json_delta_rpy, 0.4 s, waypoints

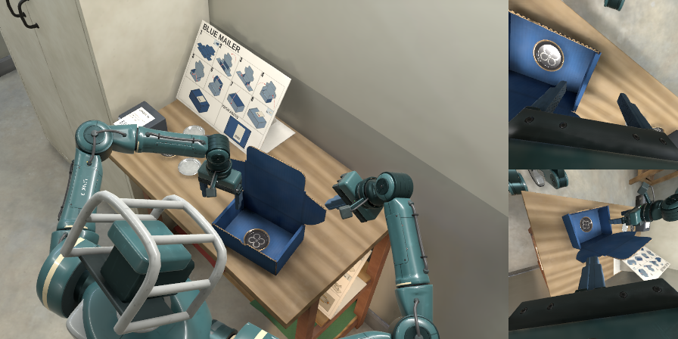R 497 -187 294, 7 62 -78, 8 78 63, 0. L 493 131 115, 0 0 -100, -8 100 0, 94. Base. Camera -268 -408 1340, 56 32 -76, 49 -87 0

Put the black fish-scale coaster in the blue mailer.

{"right": {"position": {"x": 0.1, "y": 0.1, "z": 0.1}, "rotation": {"roll": -0.1, "pitch": 0.0, "yaw": 0.0}}, "left": {"position": {"x": 19.9, "y": 145.5, "z": -1.2}, "rotation": {"roll": 0.1, "pitch": -0.2, "yaw": 13.9}}}
